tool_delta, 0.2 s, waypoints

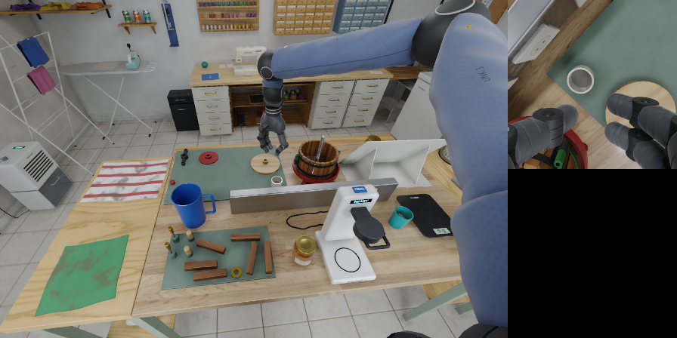R 82 586 745, 5 100 0, -73 4 68, 26, tips 0 -25 177, 15 23 178, -15 23 178. Base. Head -9 43. Camera 814, 0 69 73, 100 0 0

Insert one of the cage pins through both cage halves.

R568512497499502502501t500499500i500500500m500500500 B500500500
